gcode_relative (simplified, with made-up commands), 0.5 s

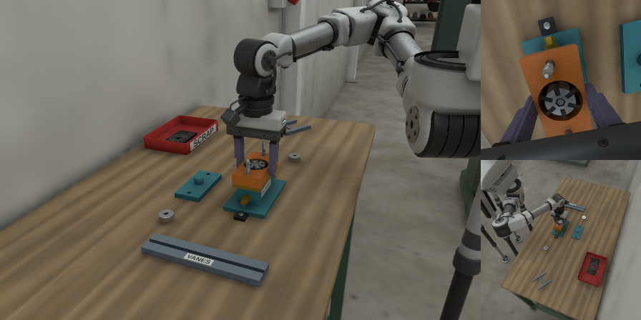R 571 -9 954, 0 0 -100, 100 0 0, 60. Base. Camera 321 667 1316, 35 -83 -43, -92 -38 -2

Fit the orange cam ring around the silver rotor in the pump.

G91 G1 X-0.5 Y-0.5 Z-2.9 A0.0 B0.0 C0.0 S74.4
